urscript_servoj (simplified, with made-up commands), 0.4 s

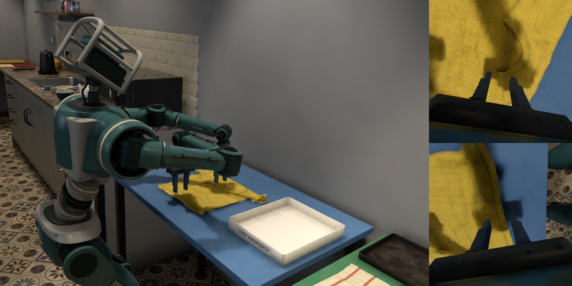R joints 79 23 -91 114 79 -89 0, 354 -32 858, 0 0 -100, -100 -1 0, 38. L joints 87 -6 -99 47 -87 82 144, 549 -48 859, 0 1 -100, 100 1 0, 36. Torso joints 353. Base. Camera -413 -1198 1507, 59 74 -31, 79 -61 5
right: servoj([1.3832, 0.4060, -1.5863, 1.9818, 1.3794, -1.5539, 0.0011])
right: rq_move(166)
left: servoj([1.5188, -0.1081, -1.7257, 0.8241, -1.5152, 1.4370, 2.5098])
left: rq_move(171)
set_torso([0.353])
set_base([0.000, 0.000, 0.0000])

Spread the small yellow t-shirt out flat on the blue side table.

right: servoj([1.3177, 0.3879, -1.6390, 1.9404, 1.2952, -1.5008, -0.0087])
left: servoj([1.4524, -0.1541, -1.7516, 0.7435, -1.5404, 1.3837, 2.4833])
